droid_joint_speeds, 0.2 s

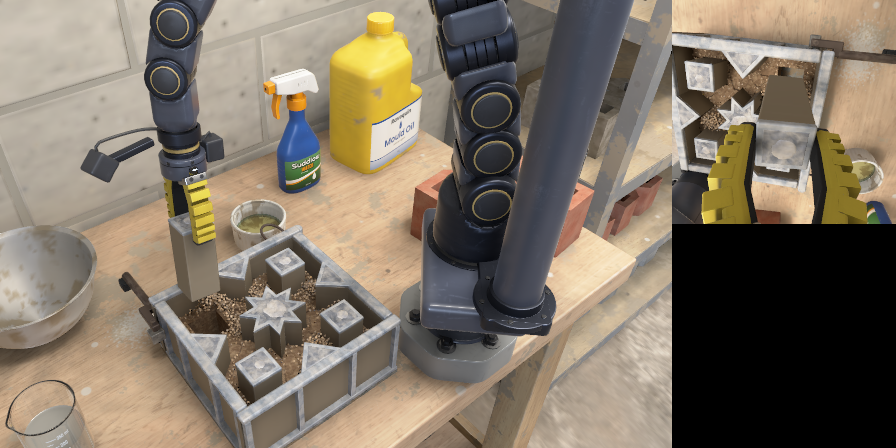R joints -7 6 6 29 -4 15 -39, 332 59 232, -1 16 -99, 70 -70 -12, 37. Camera 102 594 703, 9 -75 -65, -99 -12 0

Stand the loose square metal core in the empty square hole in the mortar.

[0.02, 0.07, 0.01, 0.07, -0.06, -0.18, -0.06, 0.97]
